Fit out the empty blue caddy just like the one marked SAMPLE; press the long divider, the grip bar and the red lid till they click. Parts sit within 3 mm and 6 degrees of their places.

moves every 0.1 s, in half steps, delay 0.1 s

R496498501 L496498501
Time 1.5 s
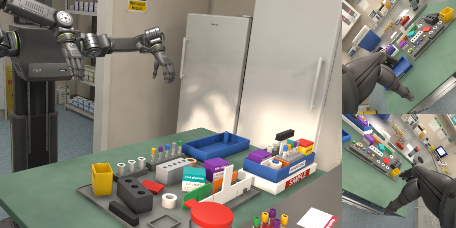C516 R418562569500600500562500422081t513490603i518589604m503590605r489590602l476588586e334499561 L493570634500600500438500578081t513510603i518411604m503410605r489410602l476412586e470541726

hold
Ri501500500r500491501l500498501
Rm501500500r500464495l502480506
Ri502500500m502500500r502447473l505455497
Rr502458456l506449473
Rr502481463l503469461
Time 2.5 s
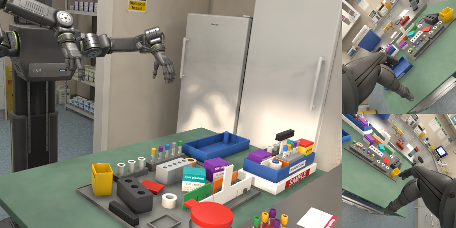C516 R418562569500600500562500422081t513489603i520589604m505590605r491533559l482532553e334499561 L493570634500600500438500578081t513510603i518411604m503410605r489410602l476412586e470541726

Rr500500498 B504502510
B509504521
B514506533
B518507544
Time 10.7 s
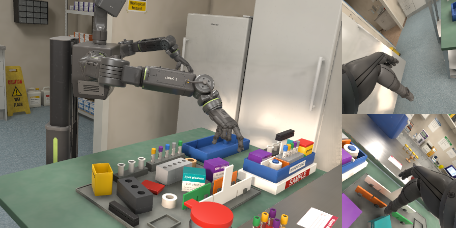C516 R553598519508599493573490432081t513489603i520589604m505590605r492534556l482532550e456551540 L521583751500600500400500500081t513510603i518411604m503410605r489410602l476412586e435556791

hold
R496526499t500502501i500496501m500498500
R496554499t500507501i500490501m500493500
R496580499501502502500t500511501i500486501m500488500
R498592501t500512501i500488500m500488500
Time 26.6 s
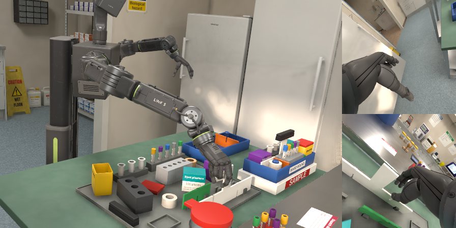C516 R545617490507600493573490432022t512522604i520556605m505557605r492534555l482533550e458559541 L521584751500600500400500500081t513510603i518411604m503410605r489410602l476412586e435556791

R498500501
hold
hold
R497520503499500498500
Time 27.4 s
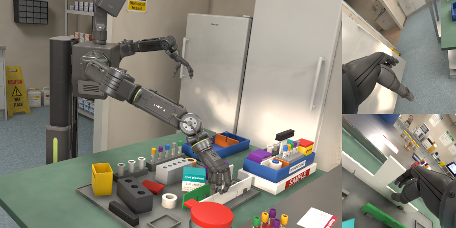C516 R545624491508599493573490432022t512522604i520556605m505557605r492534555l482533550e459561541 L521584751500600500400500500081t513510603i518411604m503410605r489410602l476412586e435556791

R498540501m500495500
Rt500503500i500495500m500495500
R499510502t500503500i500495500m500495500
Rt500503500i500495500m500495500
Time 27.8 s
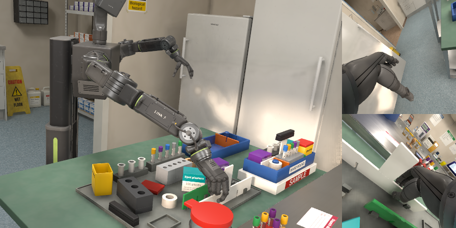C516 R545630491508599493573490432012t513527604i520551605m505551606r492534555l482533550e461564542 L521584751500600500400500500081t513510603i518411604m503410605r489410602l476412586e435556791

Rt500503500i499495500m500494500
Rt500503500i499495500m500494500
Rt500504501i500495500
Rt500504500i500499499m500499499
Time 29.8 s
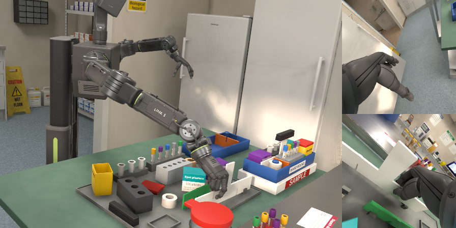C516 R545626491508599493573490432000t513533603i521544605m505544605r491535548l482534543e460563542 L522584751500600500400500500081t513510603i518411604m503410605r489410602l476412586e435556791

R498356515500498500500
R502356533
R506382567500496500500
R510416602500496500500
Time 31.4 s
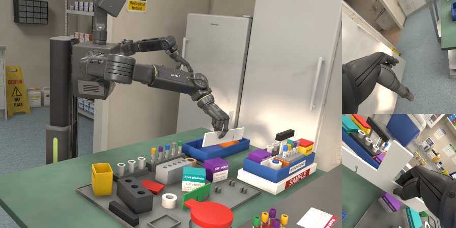C516 R553603562509599493579489440000t513533603i520544605m505544606r491535547l482535543e463548544 L521584751500600500400500500081t513510603i518411604m503410605r489410602l476412586e435555791

R515518654501492502500
R515516654500494500500
R514516652500492500500e580492572
R513516648e581490582
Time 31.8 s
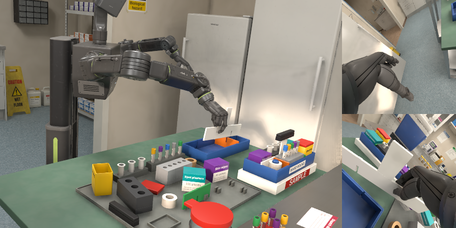C516 R555606583508599493581489443000t513533603i520544605m505544606r491536547l482536543e472546551 L521584751500600500400500500081t513510603i518411604m503410605r489410602l476412586e435555791

R512514638502494499500e571480583
R510512622502494499500e563476584 L498498499
R508510602
R506508577502496499500
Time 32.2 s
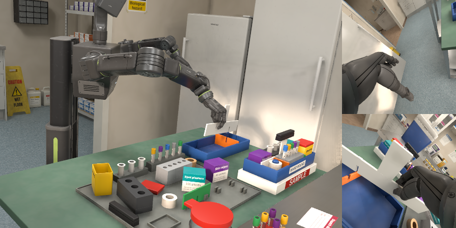C516 R557608606509599494583490445000t513533603i520544605m505544606r491536547l482536543e486543566 L521584752500600500400500500081t513510603i518411604m503410605r489410602l476412586e435555791

R504504549
R501502525
hold
hold
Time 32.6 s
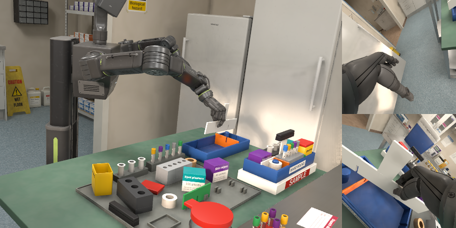C516 R558609612509599495584490446000t513533603i520544605m505544606r491536547l482536543e488543571 L521584752500600500400500500081t513510603i518411604m503410605r489410602l476412586e435555791

hold
hold
R498498499
hold
R499500496
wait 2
R497498497
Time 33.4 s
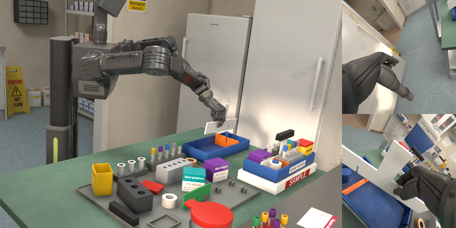C516 R558609612509599495584490446000t513533603i520544605m505544606r491536547l482536543e488543571 L521584752500600500400500500081t513510603i518411604m503410605r489410602l476412586e435555791

hold
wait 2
B500500495
B500500483
B500500464
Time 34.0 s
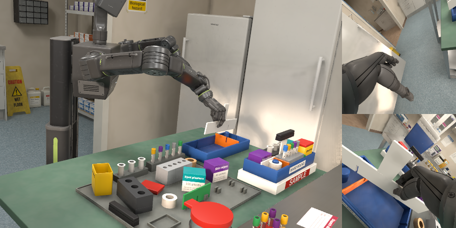C516 R558609611509599495583490446000t513533603i520544605m505544606r491536547l482536543e488543570 L522584751500600500400500501081t513510603i518411604m503410605r489410602l476412586e436555791

B499501447
B499501436
B499501433
B500501436
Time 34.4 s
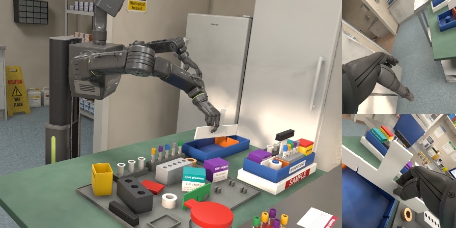C516 R548609589508599493574490434000t513533603i520544605m505544606r491536547l482536543e475543561 L534584732500600500401500516081t513510603i518411604m503410605r489410602l476412586e452555786

B500501446
B500500462
B499500481
hold
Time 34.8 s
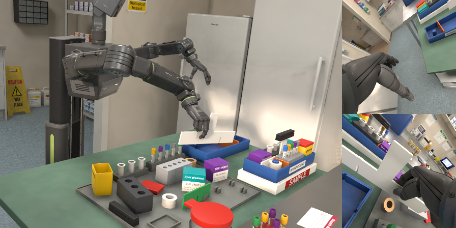C516 R536609570507599493564490424000t513533603i520544605m505544606r491536547l482536543e457543551 L543584714500600500405500530081t513510603i518411604m503410605r489410602l476412586e472555777

hold
hold
Rt504534479
hold
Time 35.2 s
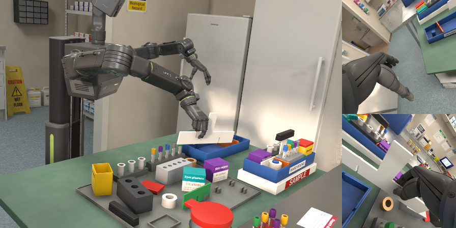C516 R536609570507599492564490424000t513533603i520544605m505544606r491536547l482536543e457543551 L542584714500600500405500530081t513510603i518411604m503410605r489410602l476412586e471555778

hold
hold
hold
R506498521e515492516
R518498545501498498500e532482536
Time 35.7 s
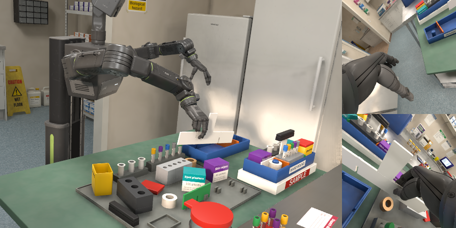C516 R536609570507599492564490424000t512533603i520544605m505544606r491536547l482536543e457543552 L542584714500600500405500530081t513510603i518411604m503410605r489410602l476412586e471555778

R531498574501496498500e550484554
R541498596503494497500e557488566
R548498611503494497500e565486583
R550498617505494496500e565488591
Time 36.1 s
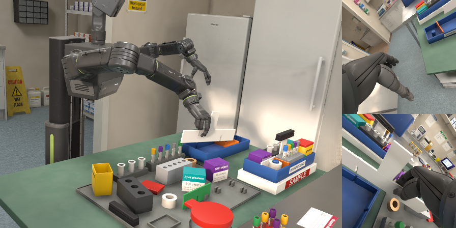C516 R541609581508599493565490425000t512533603i520544605m505544606r491536547l482536543e465540561 L542584714500600500405500530081t513510603i518411604m503410605r489410602l476412586e472555778

R549500615503494495500e561496592
R546504612505494494500e555510586
R539514597e548522576
R532524580503496497500e540530565
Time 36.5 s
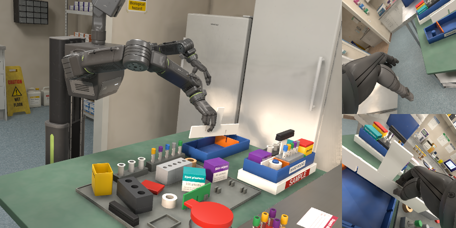C516 R549610599510599495567490427000t512533603i520544605m505544606r491536547l482536543e474541574 L542584714500600500405500530081t513510603i518411604m503410605r489410602l476412586e472555778

R520536554e528532546
R511540530e519530530
R503532511
hold
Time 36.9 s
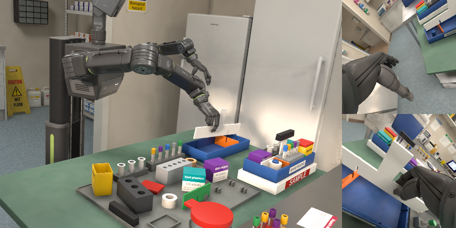C516 R552614607510599496568490428000t512533603i520544605m505544606r491536547l482536543e477544580 L542584714500600500405500530081t513510603i518411604m503410605r489410602l476412586e472555778

hold
hold
hold
R497502497506496492500
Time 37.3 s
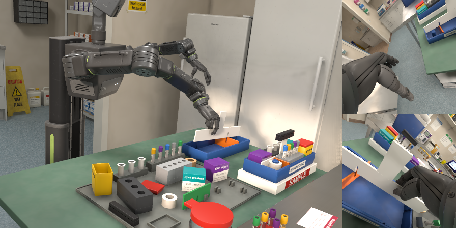C516 R552617608510599496568490428000t512533603i520544605m505544606r491536547l482536543e478545580 L542584714500600500405500530081t513510603i518411604m503410605r489410602l476412586e472555778

R498506494510494484500
R498512492513492480500
R498512492514492477500
R498512494511494482500
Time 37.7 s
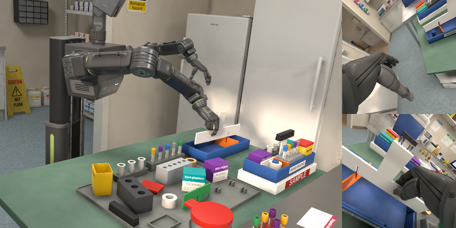C516 R553618607519598502570488430000t512533603i520544605m505544606r491536547l482536543e476546576 L542584714500600500405500530081t513510603i518411604m503410605r489410602l476412586e472555778

R497510497
R496506499504500493500
R494504502
R493500504
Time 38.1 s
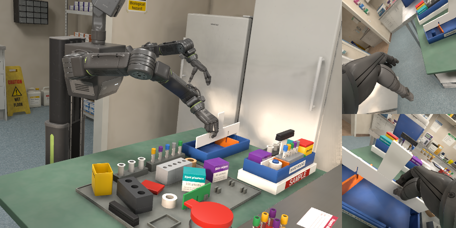C516 R553620607524597505570487430000t512533603i520544605m505544606r491536547l482536543e476547574 L542584714500600500405500530081t513510603i518411604m503410605r489410602l476412586e472555778

R491500505
R491500505
hold
R496500499
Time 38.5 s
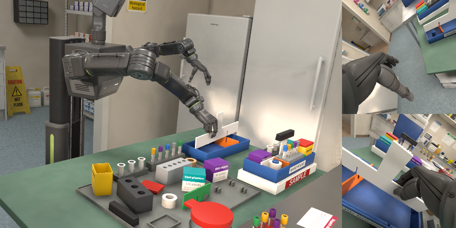C516 R552620608525597506570486430000t512533603i520544605m505544606r491536547l482536543e476548574 L542584714500600500405500530081t513510603i518411604m503410605r489410602l476412586e472555778

R500502494502500499500
R500502492
R500502492
R498500494500498500500
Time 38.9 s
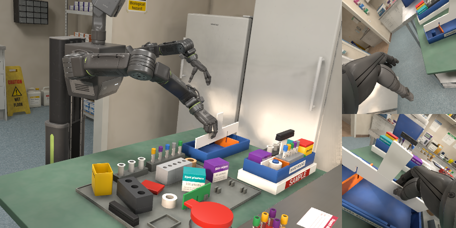C516 R552620607525597506570487430000t512533603i520544605m505544606r491536547l482536543e475548574 L542584714500600500405500530081t513510603i518411604m503410605r489410602l476412586e472555778

R497500497
hold
hold
R497500497498502501500
hold
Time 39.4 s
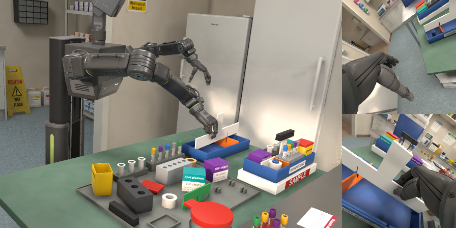C516 R552621607524597506570487430000t512533603i519544605m505544606r491536547l482536543e475548573 L542584714500600500405500530081t513510603i518411604m503410605r489410602l476412586e472555778

R498502499497502503500
R498502499495500504500
R498504499495502506500
R498504499493502506500
